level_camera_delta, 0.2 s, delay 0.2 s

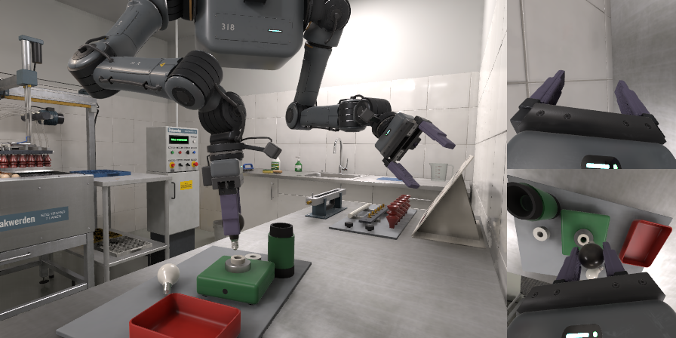R -36 145 562, 10 99 -4, -3 -4 -100, 42. L 353 28 617, 26 58 -77, -35 80 48, 94. Base. Camera 282, 0 7 100, 100 -1 0

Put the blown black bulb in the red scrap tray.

R453523429486524447494 L499500500500500500500 B500500500
